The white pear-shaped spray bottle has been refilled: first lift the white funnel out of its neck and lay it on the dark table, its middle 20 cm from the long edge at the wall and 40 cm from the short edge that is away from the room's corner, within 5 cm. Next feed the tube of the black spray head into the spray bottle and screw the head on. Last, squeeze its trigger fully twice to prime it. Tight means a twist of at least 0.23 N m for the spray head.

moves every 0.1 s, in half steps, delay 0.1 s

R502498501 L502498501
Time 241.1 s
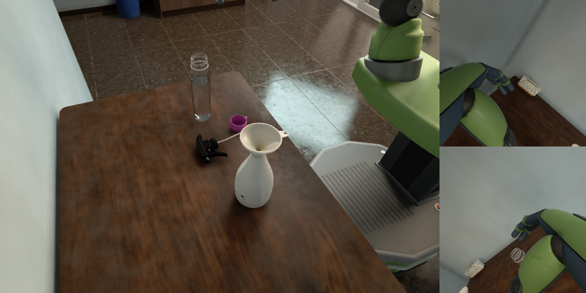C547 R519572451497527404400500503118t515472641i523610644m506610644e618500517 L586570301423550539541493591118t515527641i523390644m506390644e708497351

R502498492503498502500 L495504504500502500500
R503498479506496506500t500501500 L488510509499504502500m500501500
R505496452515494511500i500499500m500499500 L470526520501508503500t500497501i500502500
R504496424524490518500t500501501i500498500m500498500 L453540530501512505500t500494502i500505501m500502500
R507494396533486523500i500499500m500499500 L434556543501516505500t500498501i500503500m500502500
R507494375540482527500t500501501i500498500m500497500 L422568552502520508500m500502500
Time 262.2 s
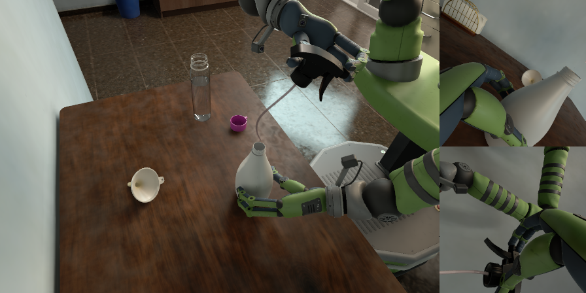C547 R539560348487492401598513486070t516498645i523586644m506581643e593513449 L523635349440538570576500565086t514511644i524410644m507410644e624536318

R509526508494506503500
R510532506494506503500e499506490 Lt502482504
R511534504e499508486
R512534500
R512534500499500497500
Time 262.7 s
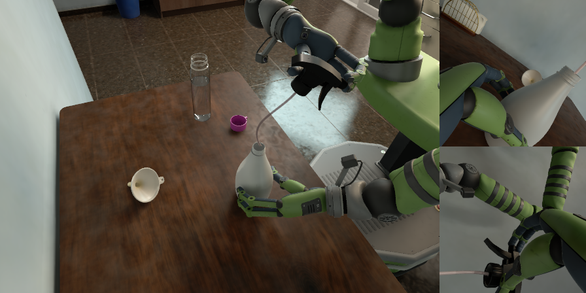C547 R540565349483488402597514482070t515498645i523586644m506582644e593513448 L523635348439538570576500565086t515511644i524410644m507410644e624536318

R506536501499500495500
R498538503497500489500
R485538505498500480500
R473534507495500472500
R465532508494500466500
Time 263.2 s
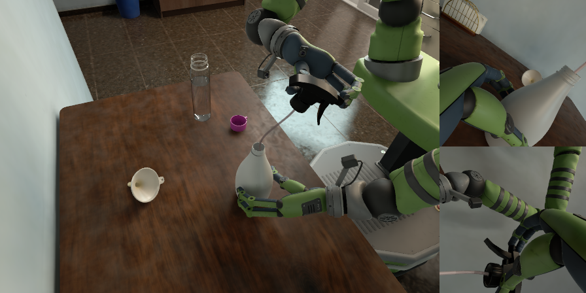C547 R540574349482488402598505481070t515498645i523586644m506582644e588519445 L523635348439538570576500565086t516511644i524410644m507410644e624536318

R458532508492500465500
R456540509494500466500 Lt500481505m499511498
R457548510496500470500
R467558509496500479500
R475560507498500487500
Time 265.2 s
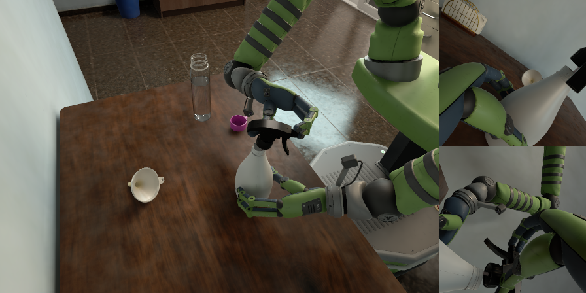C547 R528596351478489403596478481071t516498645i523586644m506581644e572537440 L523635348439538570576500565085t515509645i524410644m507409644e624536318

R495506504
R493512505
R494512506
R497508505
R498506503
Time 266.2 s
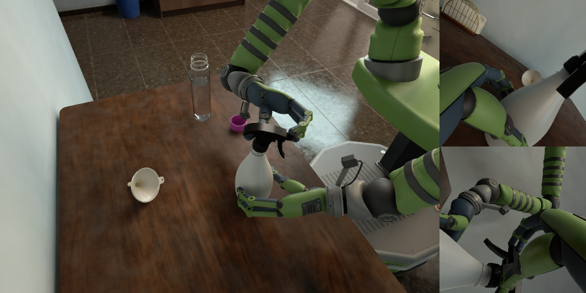C547 R526599351479489403596479482070t516498645i523586644m506581644e570540440 L523635348440538570576500565085t515509645i524410644m507409644e624536318

R496500502499500497500
R496498502498500492500t500514503m501498501
R496498502498500487500
R498498503498500483500
R498498503497500482500t500514503i498483498m501498500
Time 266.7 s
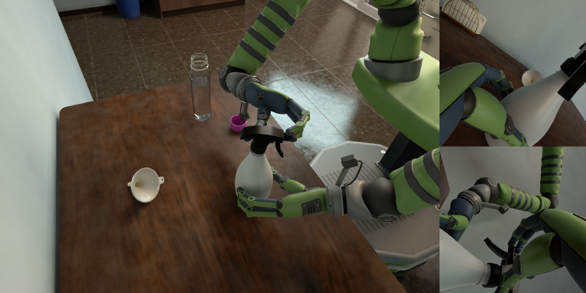C547 R525599351479490403595474482069t516499645i523585644m506581645e569542440 L523635348440538570576500565085t515509645i524409644m507409644e624536318

R499498502496500486500
R500502500498500492500t500514502m501498499
R500502500
R502504501
hold
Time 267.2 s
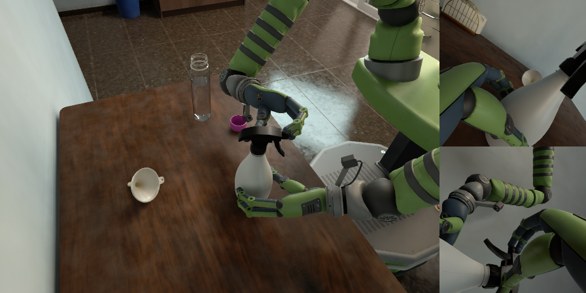C547 R524600352478490403592466483067t514500645i523584644m506580644e568543441 L523635348440538570576500565084t515508645i524409644m507409644e624536318

hold
hold
R502498501t504514503
hold
hold
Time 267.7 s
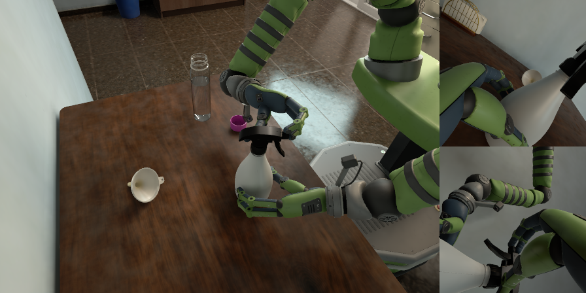C547 R524600352478490403592465483067t514500645i523584644m506580644e568543441 L523635348439538570576500565084t515509645i524409644m507409644e624536318

hold
R502498501
hold
hold
hold
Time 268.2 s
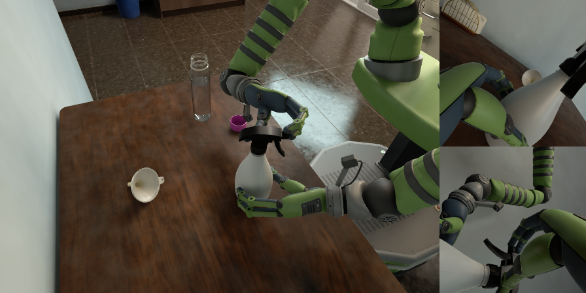C547 R525599352478490403592466483067t514500645i523584644m506580644e568542441 L523635348440538570576500565084t515509645i524409644m507409644e624536318

hold
Rt502507502i499491499m500499500
Rt499500500i500500501m500500501
Rt500499500i500501500m500501500
Rt500499500i500502500m500502500
Rt501498499i500502499m500503499
Rt501498500i500502500m500504500
Rt501493499i500506500m500510500
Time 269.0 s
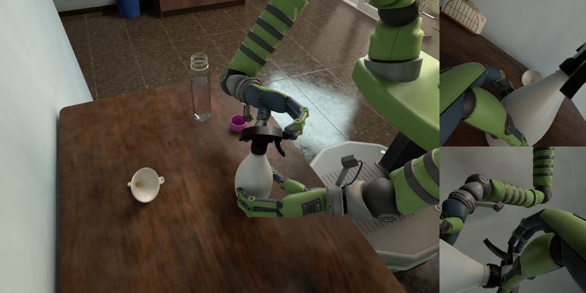C547 R525600352478490403592466483073t514497644i523588644m506583644e568542441 L523635348439538570576500565084t515509645i524409644m507409644e624536318

Rt501492498i500504500
Rt501495498i500501499m500505499
Rt500499499m500500499
R502500508t500501500
R503504518e492500514
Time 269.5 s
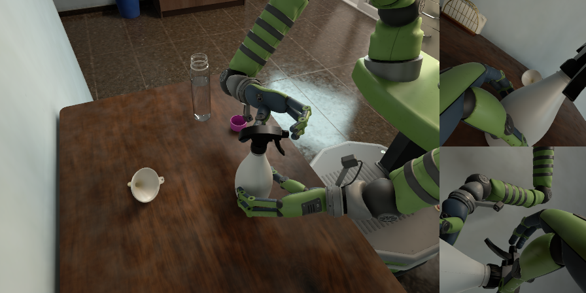C547 R525600352478490403592466483084t515492643i523591643m506591643e568542441 L523635349440538570576500565084t515509645i524409644m507409644e624536318

R507504532502502497500t500502500i500498500e492490526
R511500545507504492500t500505501i499496500m500498500
R513486546514510480500t499500500i500499500m500500501
R508472539524518466500t499505501i500496500m500497500
R502458524533524454500t500501500i500498500
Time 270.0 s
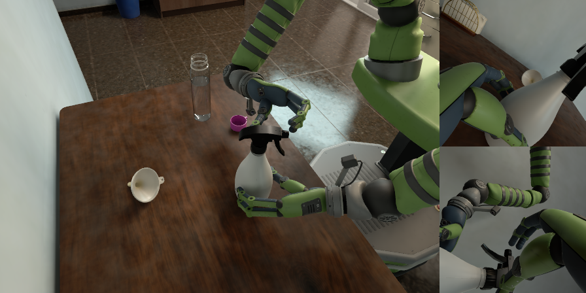C547 R526600359474497404589460477079t515495644i523588643m506590644e570535448 L523635349440538570576500565084t515509645i524409644m507409644e624536318

R499450513540528447500t500502501m500499500
R497448510544530444500t500507502i500495500m500497500
R496448507545530443500t500501500i500497500m500495500
R493450500543530442500t500501500i500497500e579424531
R491456492543532442500m501500500
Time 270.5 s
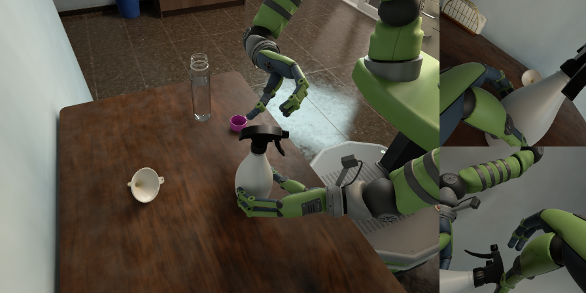C547 R524593362462534414564442449068t515501646i523583643m506585644e582518456 L523635348440538570576500565084t515509645i524409644m507409644e624536318

R490466481543532442500t500506501i500496500m500499500 Lt502484503
R489476471545532443500t500499500i500500501m500499500
R487482463542530443500t500504501i500497500m500497500
R488486461540530447500t500501500
R487488463538530450500t500502500i500497500m500495500
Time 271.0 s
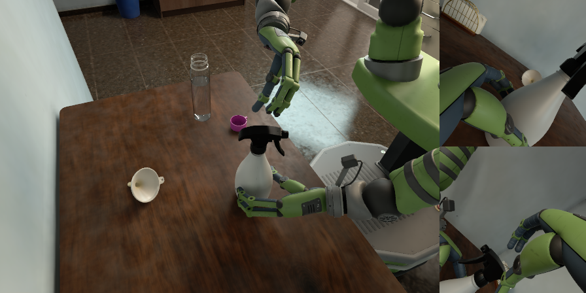C547 R522589358472578444518447417063t515502646i523580644m506582644e596508456 L523635348439538570576500565085t516509645i524409644m507409644e624536318

R487494463536528454500t500503500i500497500m500498500
R487502467532526456500t500501500m500498500
R491516476522518469500i500499500
R497530489t500505501i500496500m500497500
R500548496503504495500t500503500i500498500m500495500
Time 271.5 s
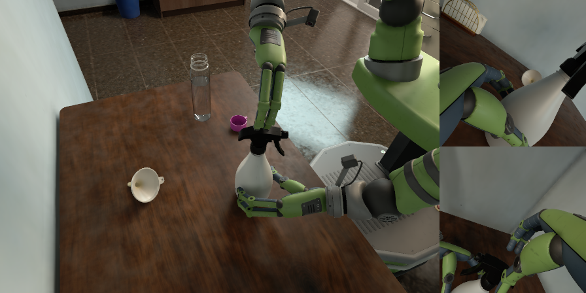C547 R521590352491594467490466406058t515505646i523576644m506579644e598512444 L523635348439538570576500565085t516509645i524409644m507409644e624536318

R503562499t500504501i500497500m500499500
R501562498t500500499i500498500m500499500
R502554501t500502500m500499500
R501540503t500508501i500495499m500496499e487516486
R502526501t500504500i500497500m500496500
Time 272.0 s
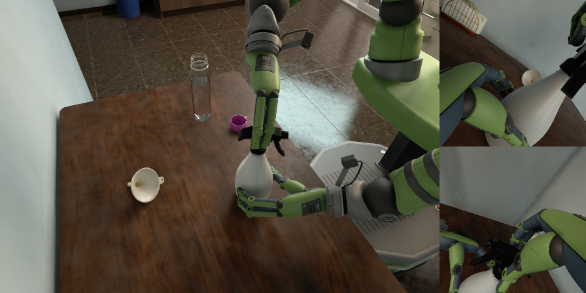C547 R521603351492595469488468406049t515510646i523572644m506575644e595516441 L523635348439538570576500565085t516509645i524409644m507409644e624536318

R502512501t500507500i500492500m500491500 Lt499483503
Rt500510500i500489501m500489501
Rt500506500i500496500m500488500
Rt499500500i500503499m500495500
Rt500506501i499494498m500499499
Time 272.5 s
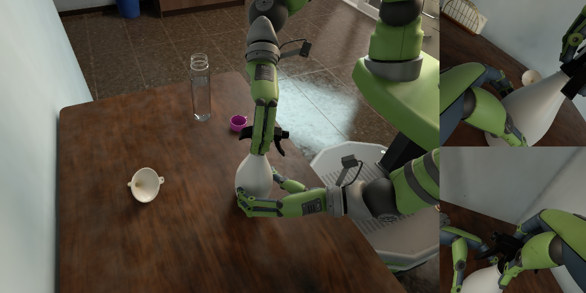C547 R521605351492595468488468406031t515518647i524565645m506563644e594517440 L523635348439538570576500565086t514510644i524409644m507409644e624536318

Rt500514501i499489497m500498498 Lt502482504
Rt501520500i498485496m500495497
Rm500494497
hold
hold
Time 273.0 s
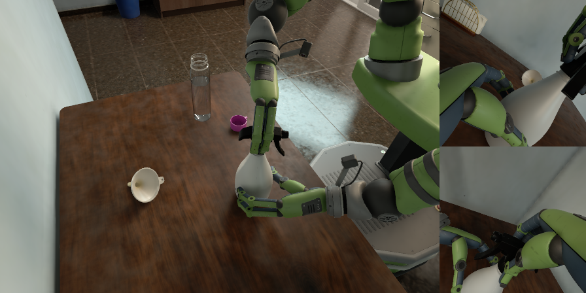C547 R521605351492595468488467406028t515521647i523565644m506564644e594517440 L523635349439538570576500565086t515510644i524409644m507409644e624536318

hold
hold
R504500500503522495500
R510500499505548491500
R514500496504574493500
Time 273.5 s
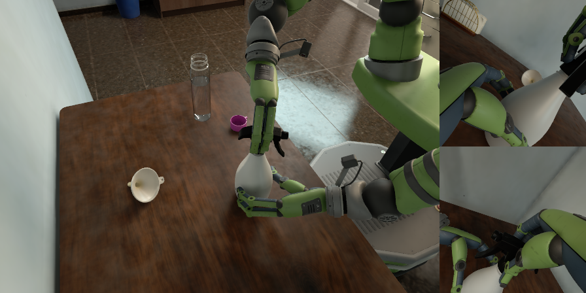C547 R521605351492595469485468407028t514521647i523565644m506564643e595516440 L523635349440538570576500565086t515510644i524409644m507409644e624536318

R512500495502590497500e584474474
R514502496501600498500e598486450
R514502496503604499500e602502432
R512502495503604499500e585516429
R510500494502604501500e558530432
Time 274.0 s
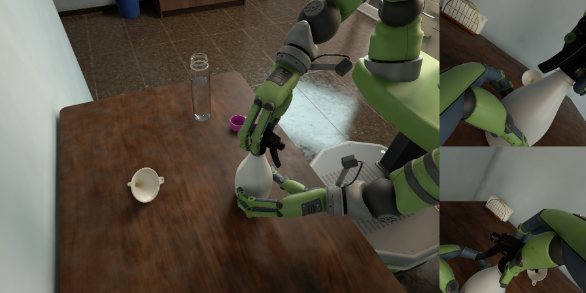C547 R522605350478596481425471440028t514521647i523564644m506564643e617513430 L523635348440538570576500565086t516509644i524409644m507409645e624536318

R507500492502604501500t504517500
R505500491502604501500
R505500491500604500500
R505500491500602500500
R504500493500590500500
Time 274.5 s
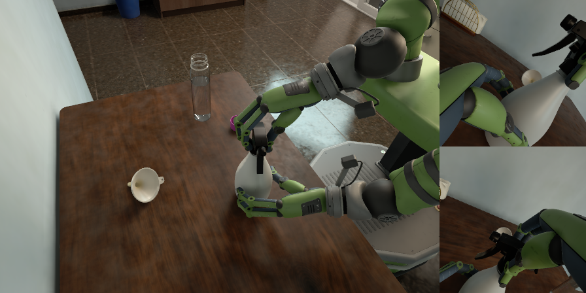C547 R522605349471596502405471510028t515521647i523564644m506564643e620526414 L523635348440538570576500565086t516509644i524409644m507409645e624536318

R503500495500572500500
R504500498500546500500
hold
hold
Lt500482505m499511498
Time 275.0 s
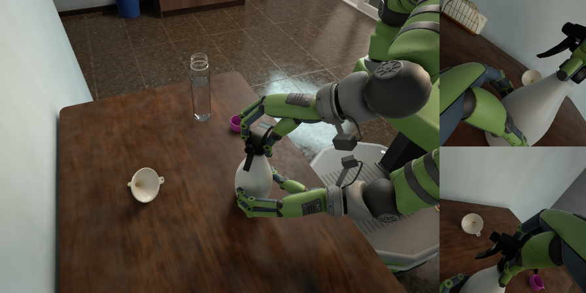C547 R522606349474596514416471546028t516521647i523564644m506564643e616538405 L523635348440538570576500565086t515509644i524409644m507409645e624536318

hold
Rt501513500i499490497m500496499
Rt500504500i500497499m500499499
Rt500499500i500501500m500501500
Rt500499500m500501500
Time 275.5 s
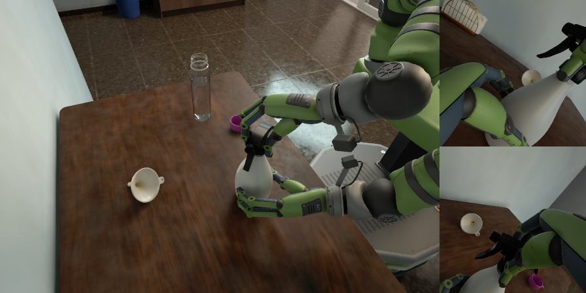C547 R522606349474596514417470547030t515520647i524565644m506564643e616539405 L523635348440538570576500565083t515507646i524409644m506409644e624536318

Rt500498500i499501500m500502500
Rt500498500i500502500m500502500
Rt500494500i500505500m500505500
hold
Rt500496500i500502500
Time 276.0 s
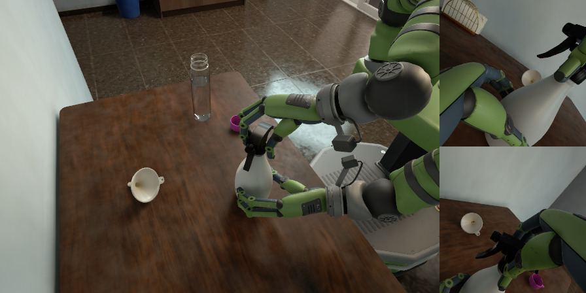C547 R522606349475596514417471547040t515515647i523570644m506569643e616539405 L523635348439538570576500565083t515507646i524409644m506409644e624536318

Ri500499500m500500501
R502498504500496500500
R501496505500476500500
R502496508500450500500
R503496511500422500500
R504498514501404498500
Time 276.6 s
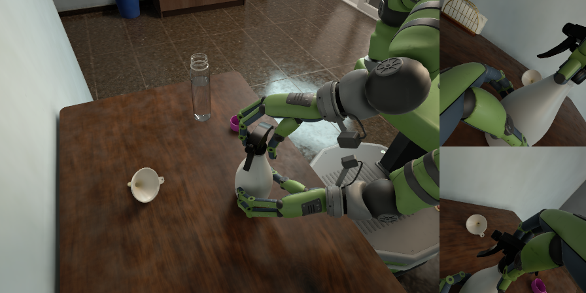C547 R522606349472596510410471531042t515512647i523570644m506570644e620529411 L523635348440538570576500565083t515507646i524409644m506409644e624536318

R504498514501394498500
R503500515499388497500
R501502514499390497500
R500502516499394497500
R497498512498396499500e420476574
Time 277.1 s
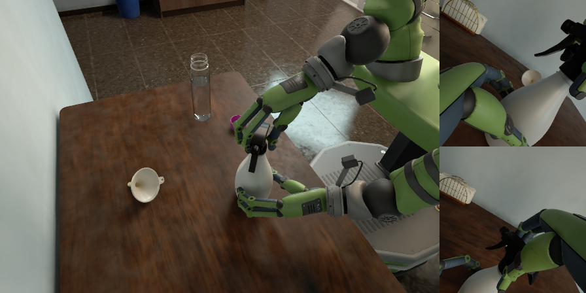C547 R522606350474596488415472456042t515512647i523570644m506570644e617513429 L523635348439538570576500565083t515507646i524409644m506409644e624536318

R494496510498396499500e407494566 Lt501485502i498512499
R491498508498394499500e400514549
R490500510499390497500e394538529
R485500510501386498500
R486500508501388498500
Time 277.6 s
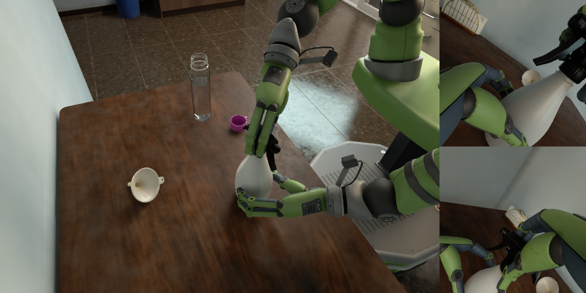C547 R522605350491596473473471408042t515512647i523570644m506570644e596516439 L523635348439538570576500565085t515509644i523409644m506409644e624536318

R484500507501392498500
R485500505499402497500
R486500504499414497500i500498500m500498500
R491502504498440499500t500505500i500493500m500493500
R496500502500468500500t500511500i500488500m500488500
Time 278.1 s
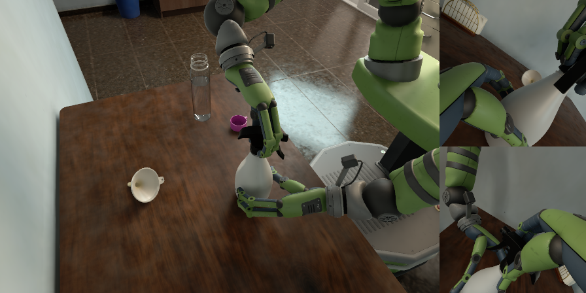C547 R520605351513596474543471414041t515513647i523569644m506569644e576539434 L523635348439538570576500565085t515509644i523409644m506409644e624536318

Rt500511500i500494500m500499500
R501500503t500499500i499499499m500500499
Rt500506501i498495497m500497497
Rt500510501i498491496m500493497
R502498504500516500500m500494498
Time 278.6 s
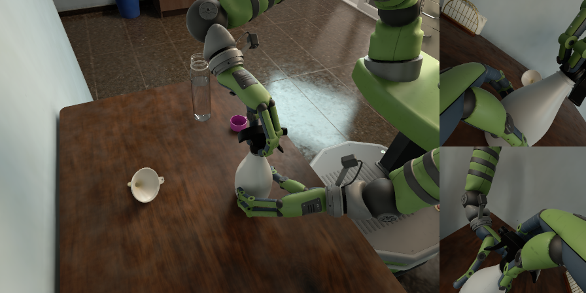C547 R520606351515596476550471418032t515518647i523564644m506565644e574541433 L523635349439538570576500565085t515509644i523409644m506409644e624536318

R505498503500536500500t500512500i499491497
R507496504500562500500t501514500i499490497m500494498
R510498503499582502500t501510501i499493498
R511498504499596502500t502507500i499494498m500495498
R514498504499602502500t502508500i499493498 Lt499482504i500512500m500510498
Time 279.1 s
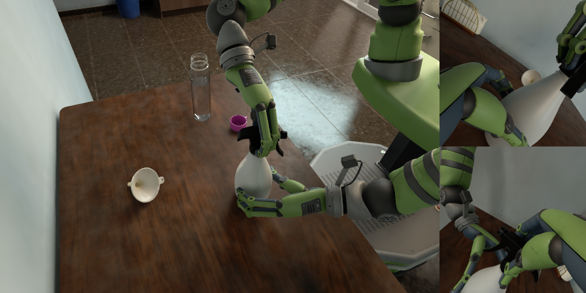C547 R521606351505596472515471405030t514519647i523563643m506565644e587523438 L523635348439538570576500565085t516509644i523409644m506409644e624536318

R512498503499604502500t502510501i499492498m500494498
R513496501499604502500t501513501i499491497
R512496500500606500500t501514501e595464476
R511498497502606501500t501516500i498489497m500491498
R510498494502606501500
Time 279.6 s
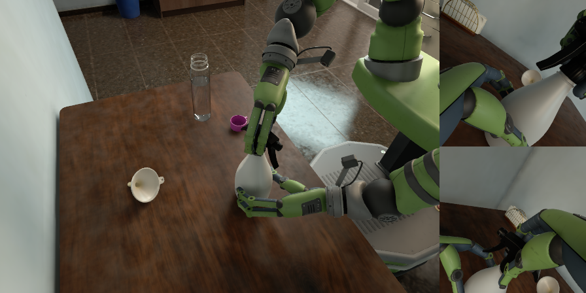C547 R522606351485596475450471418029t514520648i524563643m506565644e604512439 L523635349440538570576500565084t515508645i524409644m507408644e624536318

R508496493501606503500
R505496491501606503500
R504496489501606503500
R504496489501606503500
R504496489499606502500 Lt501484503m499511498
